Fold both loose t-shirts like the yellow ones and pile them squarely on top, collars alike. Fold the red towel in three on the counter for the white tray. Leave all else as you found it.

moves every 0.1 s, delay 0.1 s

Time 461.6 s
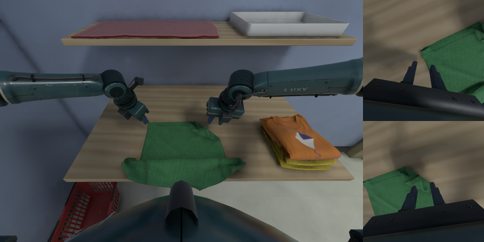C546 R531600347490594532599511499033e601524297 L458603354511594532583509445033e393532294 E500545

R492507507504490496500 L505508509502484495500e506503505
R493508507504491495500 L506508509502484495500
R493507506505492495500 L505508508501486495500
R494506505504492496500 L504508506501488496500
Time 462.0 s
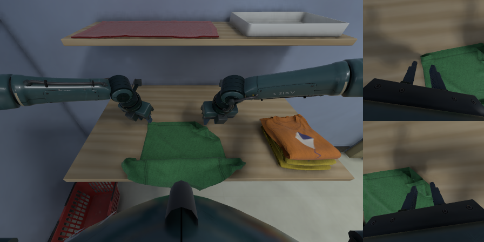C546 R528603350491593537599504513033e597525300 L461606358509592537594504467033e396534296 E500545

R495505504503494498500 L503505505501490497500
R497504503502496498500 L502503504501493498500
L501502502
hold
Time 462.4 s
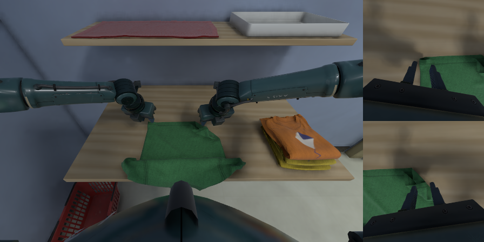C546 R526605352492591540598500521033e594526302 L462609360508592540598500480033e398536297 E500545

hold
R500500500498501500500 L501501500499500500500
R500501500495501500497 L501501501498499500497
R500503501493502499500 L502502502497498501500
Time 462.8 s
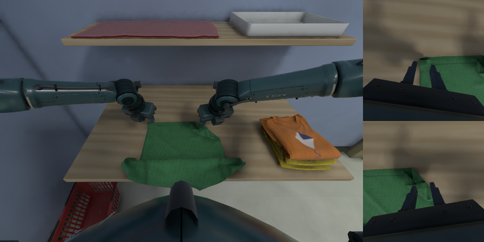C546 R526605352492592538598500521032e594526302 L462609360508592539598500480033e398536298 E500545

R501504501491503498500 L502503502495498501500
R501505501489503498500 L502505503495497501500
R500506501489503498500 L503505503495497501500
R500507501490503499500 L503505502495498501500
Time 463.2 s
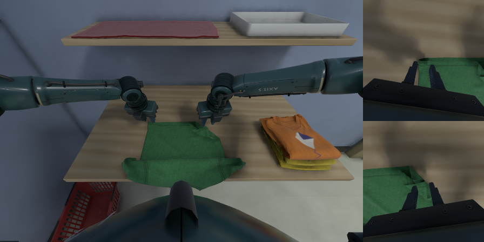C546 R527607352496597525599500517030e591527304 L463610361506594533599500484030e402537300 E500545

R500508501492502499500 L502505502496498501500
R501508501495501499500 L501506503
R500508501497500500500 L502506503498499500500
R500509501 L502506502
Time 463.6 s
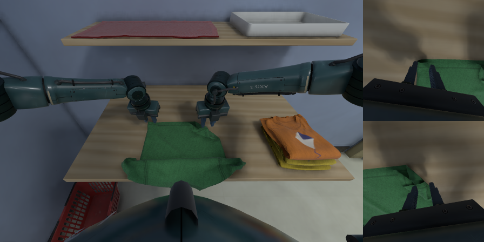C546 R527610353498599515599500514030e587530306 L464613362504596528599500486030e405538302 E500545

R500510502 L501505502
R500511501 L501505502
R500509501 L501505502
R500507500 L501504501
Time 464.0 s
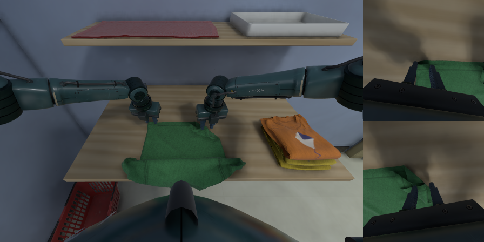C546 R527614353497599514599501515030e586532307 L464615363504596527599500487030e407539303 E500545

R500505500 L500503501
R500503500
hold
hold
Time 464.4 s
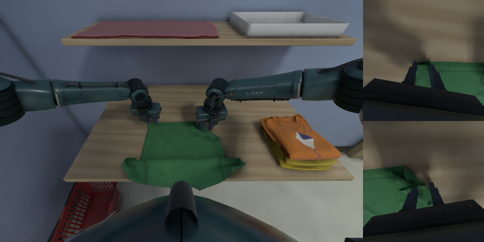C546 R527616353497599514599501515030e586533307 L464616364504596527599500486030e407540303 E500545

hold
L500501500
L500502500
L500503500
L500503500
L500504500
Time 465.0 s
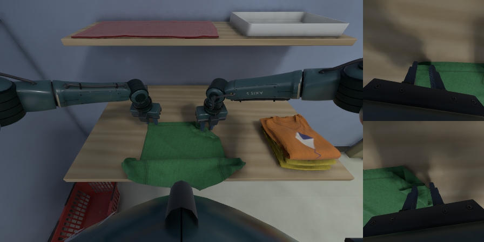C546 R527616353497599514599501515030e586533307 L464617364504596528599500487030e407541303 E500545

L500504500
L500503500
L500503500
L500504500
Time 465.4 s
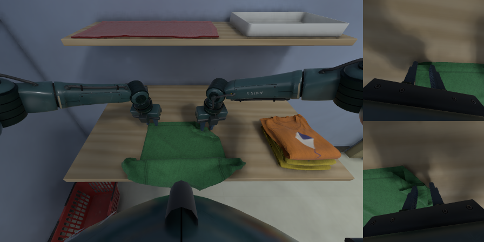C546 R527616353497599514599501515030e586533307 L464618364504596528599500487030e407541303 E500545

L500504500500500500496
hold
L500504499500500500493
L501504499
L500504499500500501497
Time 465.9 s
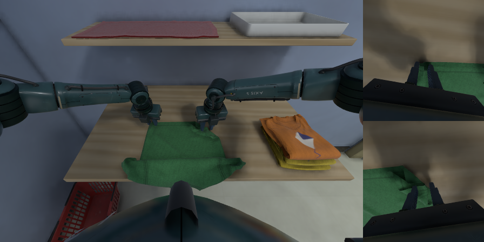C546 R527616353497599514599501515030e586534307 L465618364504596528599500486020e407542303 E500545

L501504499
L500504499499500500496
L501504499499500500500
L500504499499500501495
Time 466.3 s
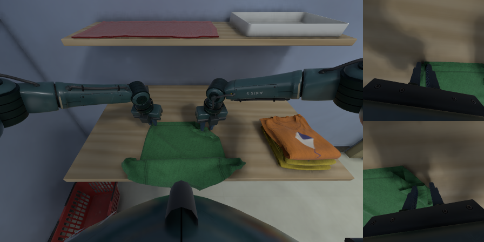C546 R527616353497599514599501515030e586534307 L465618364504596528599500487013e408542303 E500545

L500505499
L500505500
L500504499500500500497
L500504499
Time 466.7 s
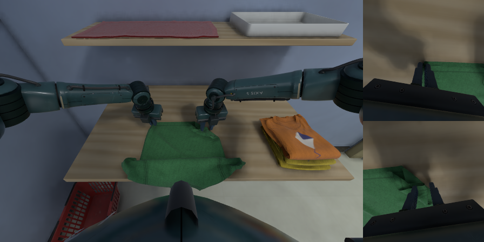C546 R527616353497599514599501515030e586534307 L466618364504596528599500487007e408542304 E500545

L500504499
L501504499
hold
L501504499499500500490
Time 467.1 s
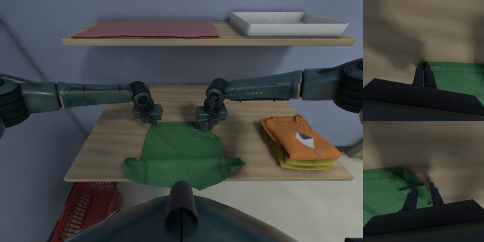C546 R527616353497599514599501515030e586533307 L466618364504596528599500487004e408542304 E500545

hold
hold
hold
R499500500500501499492
R497501500500501499485
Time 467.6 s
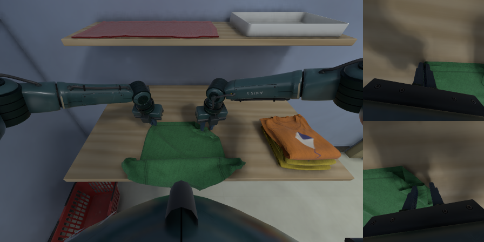C546 R527616353497599514599501514030e586533307 L466618364504596528599500487004e409542304 E500545

Re495498502
R498501500499500500491
R498500501
R497500500500500500497
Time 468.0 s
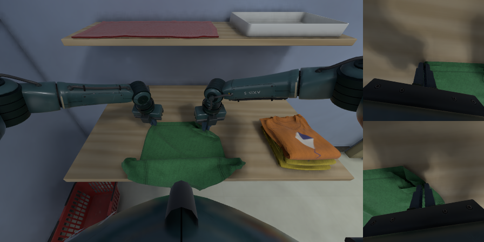C546 R526616353498599514599500514007e584533308 L466618364504596528599500487004e409542304 E500545

hold
R498500500
hold
R498501500
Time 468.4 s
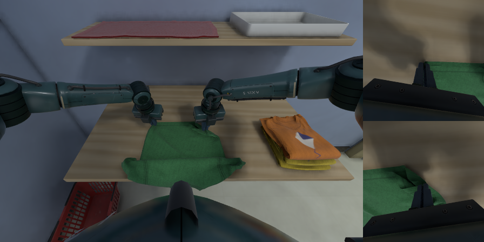C546 R525616353498599514599500514002e583533308 L466618364504596528599500487004e409542304 E500545

R499501500
hold
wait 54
R500499501
R501497502
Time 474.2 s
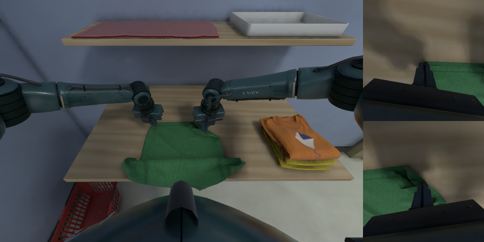C546 R525616353498599514599500514002e583533308 L466618364504596528599500487004e409542304 E500545

R502495504501499500500
R503494505
R504494505501500500500
R506495506502500500500
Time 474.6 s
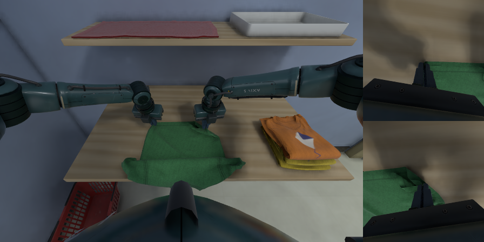C546 R525614355498599515599500515002e584532308 L466618364504596528599500487004e409542304 E500545

R507497507503500500500
R507499507503500500500
R508501508503500501500
R508501508503500501500
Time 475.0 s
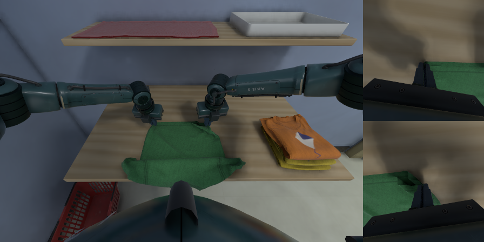C546 R528613358498598519599499514002e586531307 L466618364504596528599500487004e409542304 E500545

R509501507503500500500
R508500507503500500500
R507501508503500501500
R507503507503500501500
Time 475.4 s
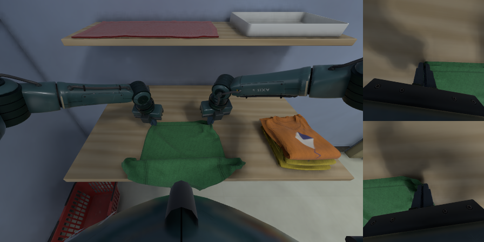C546 R532613361497597523599500514002e588532306 L466618364504596528599500487004e409542304 E500545

R507504506502500500500
R505504505502500500500
R503504505
R503503503
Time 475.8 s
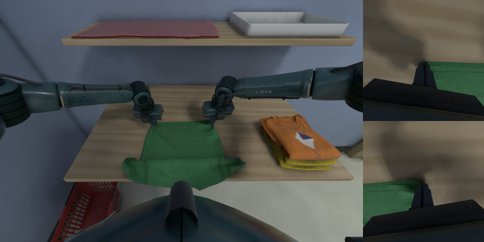C546 R534614363496596526599500514002e590533305 L466618364504596528599500487004e409542304 E500545

hold
hold
hold
R500500502501500500500 L500503500500501500500
R500500504 L501500502501501500500
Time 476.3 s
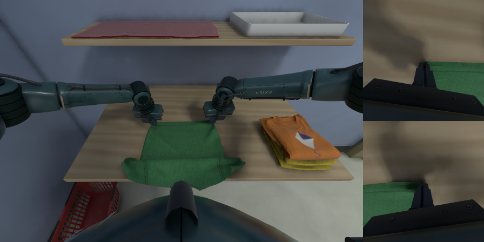C546 R535615364496596527599500514002e590533305 L466618364504596528599500487004e409542304 E500545

R501500506502500500500 L501497504
R501499507503500500500 L502494507502500500500
R501499509503500501500 L501494509503500500500
R500500511503500501500 L501496511503500500500
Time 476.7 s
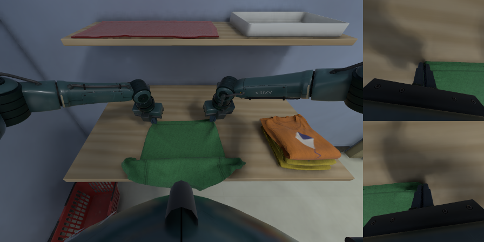C546 R535614366496595530599500514002e590533305 L467617365504595530599500486004e409541304 E500545

R500501512504499500500 L500498512503500500500
R500500513504500500500 L500500512503500500500
R500500513503500501500 L500500512503500499500
R500500513503500501500 L500500513503500499500
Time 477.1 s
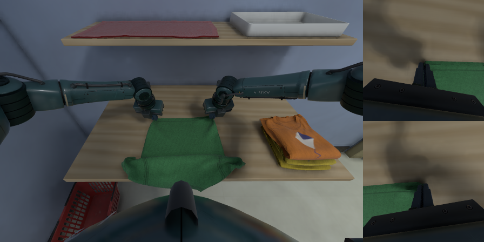C546 R535614371495594535599500515002e589534306 L467616371504594534599500486004e410542304 E500545

R500500513504500500500 L500500514504500500500
R500500514504500500500 L500500514504500500500
R500500515503500501500 L500500515503500499500
R500500515503500501500 L500500516503500499500
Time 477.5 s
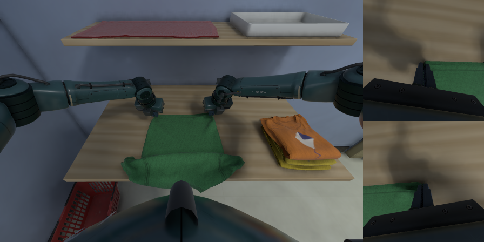C546 R535615377494592539599500515002e587536306 L467616376505592538599500486004e412543305 E500545

R500501514503500500500 L501500514504500500500
R500501513503500500500 L501500513
R500500510 L500500510502500500500e505500502
R500500507501500500500e496499502 L500500507502500499500e502499501
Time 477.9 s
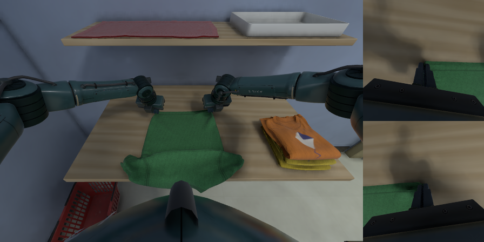C546 R535615383494590543599500515002e585537307 L467616382505591542599501486004e415544306 E500545

L500500504e502498501
Le502498501
hold
hold
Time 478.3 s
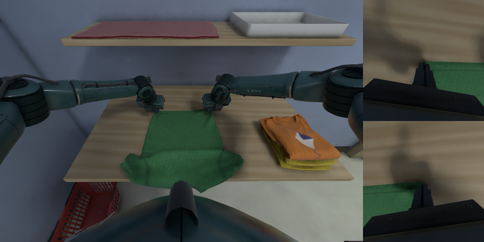C546 R535615384494590543599500515002e583537308 L467616384506590544599500486004e416544307 E500545

hold
R500500502 L500499501
R500500504501500500500 L500499503501500500500
R500500505502499501500 L500500506
R500500507 L500500508502500500500
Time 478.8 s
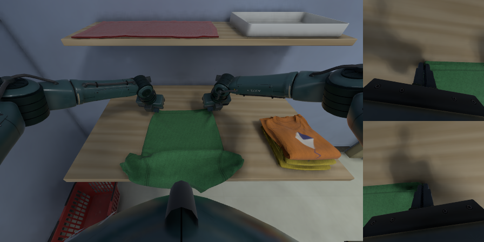C546 R535615385494590544599500515002e583537308 L467616384506590544599500486004e416544307 E500545

R501501509502500500500 L500500509502501500500
R500501510503499500500 L499499510503501499500
R501501510503499500500 L499499511503501499500
R500500510503499501500 L500499512503501500500
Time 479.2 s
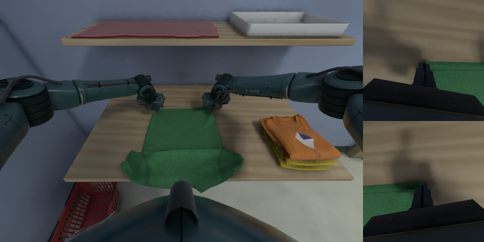C546 R535615389493588547599500516002e582539308 L467616388507588546599500485004e417545307 E500545

R500500510503499501500 L500499512503501500500
R500500510 L500499511503500499500
R500500509502500500500 L500500509502500499500
R500500508503499500500 L500500508502501500500
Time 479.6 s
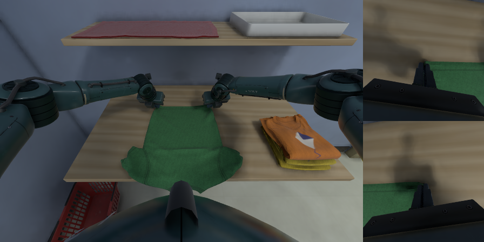C546 R535615393491586550598500517002e580541309 L467615393508586550599500484004e419546308 E500545

R501501507 L500499507502501500500
R500500505 L500499505
hold
hold
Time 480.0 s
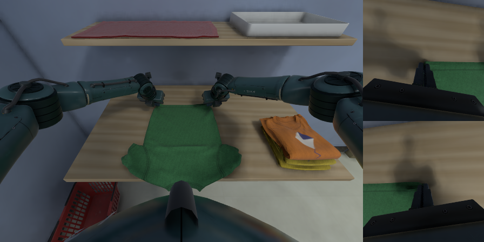C546 R535615396491585552598500518002e579542309 L467615396509585552599500483004e421547308 E500545

L500500500
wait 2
R500501500
R500502500
R500504500
R500504500
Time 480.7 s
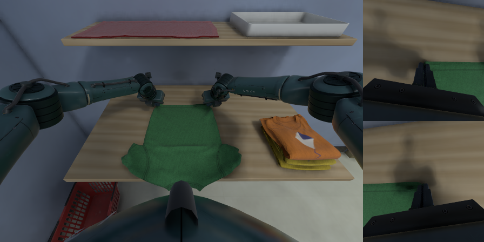C546 R535615396491585552598500518002e579542309 L467615396509585552599500483004e421547308 E500545

R500503500
R501502500500500500507
R502501500
R504501501500500500517
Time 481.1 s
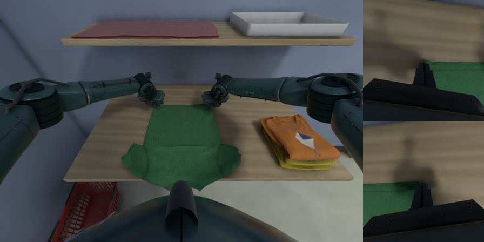C546 R535617396491585552598500518005e579543309 L467615396509585552599500483004e421547308 E500545

R505500501
R505500501500500500513
R505500501
R506500501
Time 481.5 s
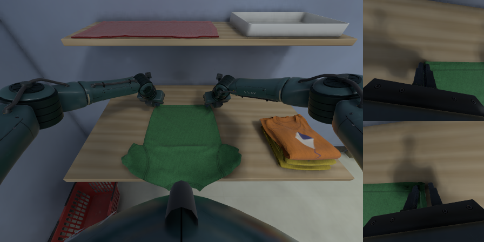C546 R537617396491585552598500518030e580543309 L467615396509585552599500483004e421547308 E500545

R505499501
R504497500
R503493499
R502490499
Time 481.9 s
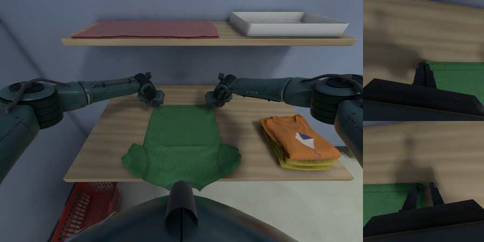C546 R539616397491585552598500518031e581543309 L467615396509585552599500483004e421547308 E500545

R502488498
R502488498
R501490499
R500494499
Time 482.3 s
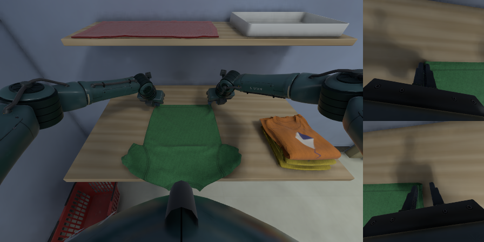C546 R540611396491585552598500518031e583540308 L467615396509585552599500483004e421547308 E500545

R500497500
hold
hold
R498497496
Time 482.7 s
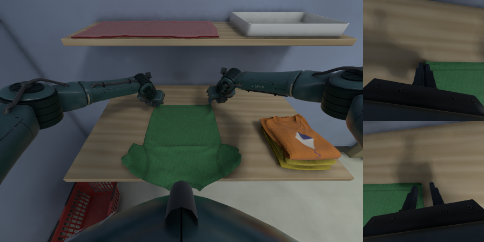C546 R540610396491585552598500518031e584539308 L467615396509585552599500483004e421547308 E500545

R496495491
R494492485500499500500
R492490480499499500500
R489486476498498500500
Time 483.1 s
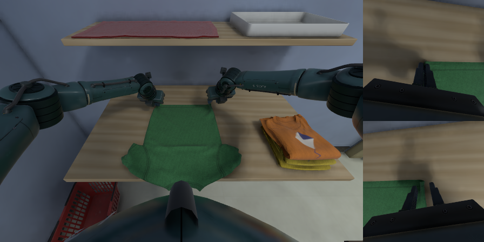C546 R538608392490585552598500519031e586536307 L467615396509585552599500483004e421547308 E500545

R487486474
R485487473499498500500
R484489473499498500500e505486496
R483492474499497500500e501487498
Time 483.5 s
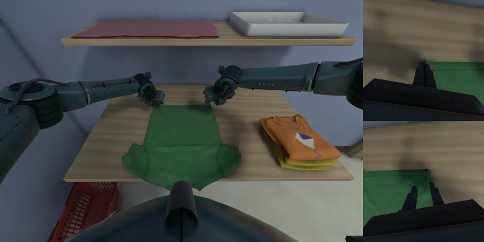C546 R533602381489586550598500521031e590531305 L467615396509585552599500483004e421547308 E500545

R483494474
R483497474499498500500
R481499474499497501500
R480500475500497501500
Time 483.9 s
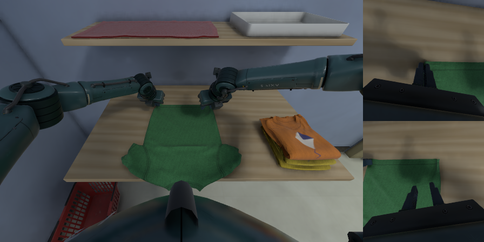C546 R526599370488586549597500524031e591526304 L467615396509585552599500483004e421547308 E500545

R479500475500497501500
R478500475500496501500
R477500474500496501500
R477501475500496502500
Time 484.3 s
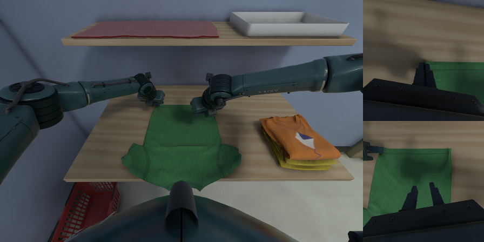C546 R517599359484586548596501529031e590525304 L467615396509585552599500483004e421547308 E500545

R476501475500496502500
R475501475500496502500
R474501475500496501500
R475501477500496501500
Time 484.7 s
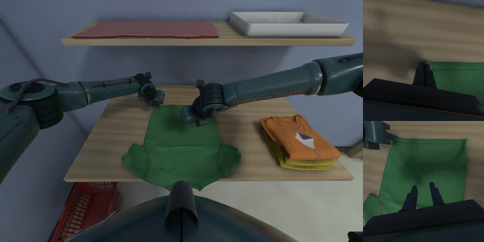C546 R507600348479586548594504535031e586525306 L467615396509585552599500483004e421547308 E500545

R474501477500496502500
R473501478500497502500
R473501479500497501500e480498506
R473501481500497501500
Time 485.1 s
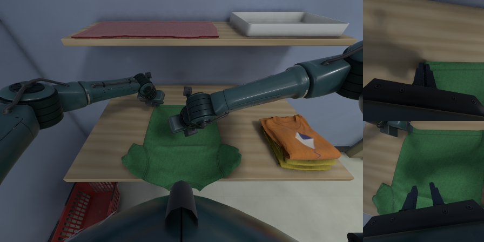C546 R496600338475585546592505539031e579527308 L467615396509585552599500483004e421547308 E500545

R473501481
R473501482
R473501484500499500500
R473502486
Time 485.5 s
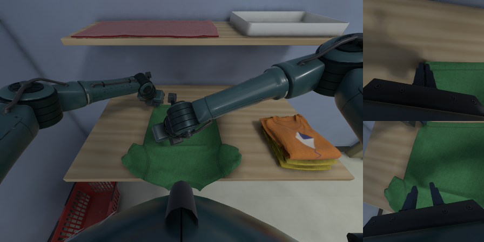C546 R484600330473585546591506542031e569526311 L467615396509585552599500483004e421547308 E500545

R472503486
R471505486
R471506487
R470506488
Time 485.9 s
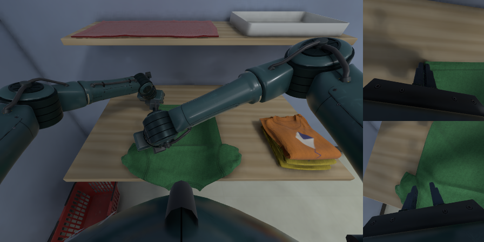C546 R473602324473585546590506542031e556529312 L467615396509585552599500483004e421547308 E500545

R470507489
R469509489
R470509490
R472508492
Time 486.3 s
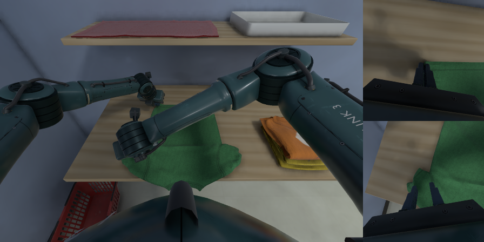C546 R460605319473585546590506543031e543532311 L467615396509585552599500483004e421547308 E500545

R476507494500500501500
R481506495
R487504497
R493502499
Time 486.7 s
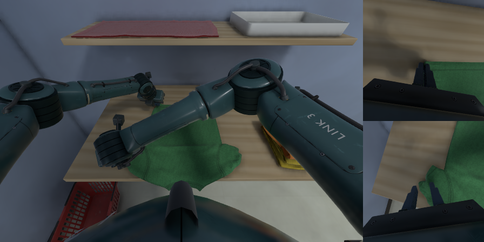C546 R449608316473585546590506542031e532536308 L467615396509585552599500483004e421547308 E500545

hold
hold
hold
R500501500
R501502501500500499500
